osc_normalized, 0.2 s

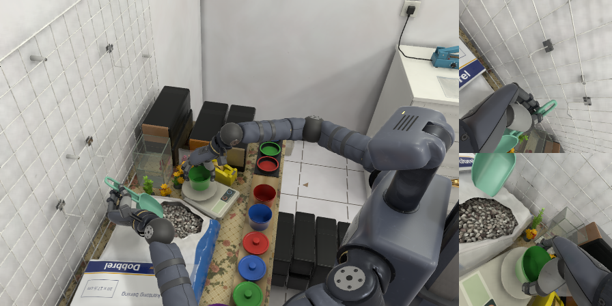R 651 -61 95, -1 0 -100, 91 42 -1, 69, tips 15 6 125, 23 91 126, 6 90 125, -10 43 56, -22 42 51. L 733 225 251, 70 -71 5, -62 -57 53, 0, tips 16 -39 124, 21 -53 125, 4 -51 125, -13 -48 122, -27 -48 109. Base. Camera 125 691 1044, 36 -65 -67, -86 -50 3

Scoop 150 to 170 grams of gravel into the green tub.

[0.013, 0.009, -0.067, 0.000, 0.000, 0.000, -0.14, 0.000, 0.000, 0.000, 0.000, 0.000, 0.000, 0.000, 0.000, 0.000, 0.000, 0.000, 0.000, 0.000, 0.000, 0.000, 0.097, -0.150, -0.055, -0.003, 0.014, -0.124, 1.00, 0.000, 0.000, 0.000, 0.000, 0.000, 0.000, 0.000, 0.000, 0.000, 0.000, 0.000, 0.000, 0.000, 0.000, 0.000, 0.000, 0.000, 0.000]
